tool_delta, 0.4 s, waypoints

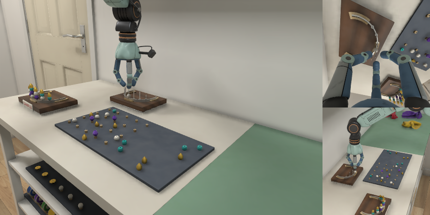R -113 212 816, 0 100 1, -73 1 -68, 22, tips 0 -19 147, 17 10 146, -16 9 146. Base. Camera 303, 1 35 94, 100 -4 0

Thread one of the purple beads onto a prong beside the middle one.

R555567492500500521501t500500500i500500500m500500500 B500501500
